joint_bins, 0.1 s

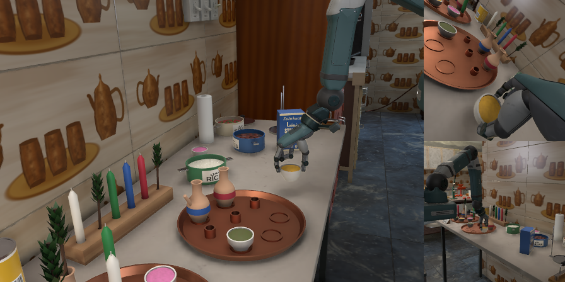R joints -29 50 124 -31 0, 465 238 83, 0 0 -100, 88 48 0, 38, tips 15 10 124, 15 83 125, 6 44 65. Torso joints 872. Base. Camera 143 1243 529, 48 -82 -32, -87 -49 -5

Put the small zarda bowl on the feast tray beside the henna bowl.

119 128 122 134 129 62 128 128 128 128 128 128 128 128 128 128 128 128 128
